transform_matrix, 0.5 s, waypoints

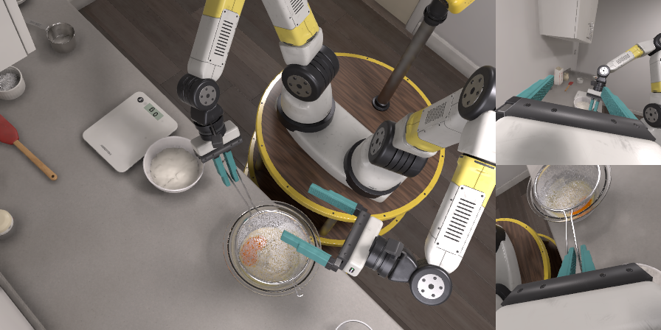R 434 -91 113, 4 53 -85, 97 -21 -8, 13. L 481 131 384, 27 -96 -7, -96 -26 -11, 110. Camera 874 247 1308, -37 -25 -89, -71 69 10
right matrix: 0.223 0.974 0.045 0.434 0.819 -0.213 0.533 -0.091 0.528 -0.082 -0.845 0.113; gripper: 0.013
left matrix: -0.084 -0.959 0.271 0.481 -0.097 -0.263 -0.960 0.131 0.992 -0.106 -0.071 0.384; gripper: 0.110

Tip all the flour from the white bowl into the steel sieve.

right matrix: 0.225 0.973 0.057 0.431 0.813 -0.220 0.538 -0.108 0.536 -0.075 -0.841 0.144
left matrix: -0.085 -0.959 0.271 0.481 -0.097 -0.263 -0.960 0.131 0.992 -0.107 -0.070 0.384
